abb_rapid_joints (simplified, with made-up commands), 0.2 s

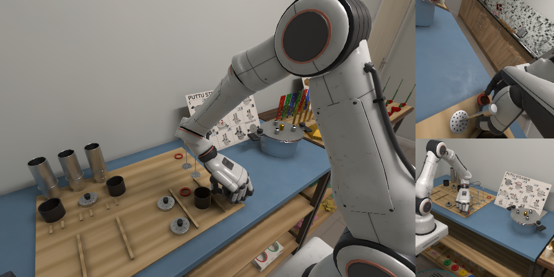R joints -7 26 112 -44 91 134, 452 -36 18, 0 0 -100, -81 -58 0, 16, tips 24 39 154, 24 92 156, 9 62 97, -14 58 87, -30 57 78. Torso joints 527. Base. Camera 79 341 571, 70 -51 -50, -58 -82 2
MoveAbsJ [-7.0,25.8,112.5,-44.2,90.7,134.1], v10, fine, tool0;
g_MoveTo 16.3;
Set_thumb [24.0,39.4,154.1];
Set_index [24.4,92.1,155.7];
Set_middle [8.7,61.8,97.1];
Set_ring [-13.9,57.9,86.7];
Set_little [-30.4,57.1,78.2];
Set_torso [527.2];
Set_base [0.0,0.0,0.0];

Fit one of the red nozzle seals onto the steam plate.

MoveAbsJ [-7.0,24.1,112.0,-45.2,93.3,132.4], v100, fine, tool0;
g_MoveTo 13.9;
Set_thumb [24.0,40.6,153.7];
Set_index [24.2,90.9,155.3];
Set_middle [8.7,61.7,96.9];
Set_ring [-14.0,58.1,86.3];
Set_little [-30.3,57.2,78.1];
